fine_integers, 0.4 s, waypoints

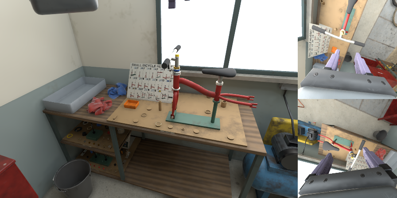R 448 -192 715, 0 0 -100, -94 35 0, 94. L 455 -14 689, 0 0 -100, -66 -75 0, 47. Base. Camera -79 -694 698, 42 75 -50, 85 -52 -6
44800,-19187,71473,-17944,25768,50,9400,45542,-1391,68931,29409,-11010,-59,4744,0,0,0

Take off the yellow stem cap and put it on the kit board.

44807,-19196,71491,-17943,25766,52,9400,49999,-31,70956,31446,955,-38,4144,13,19,-1
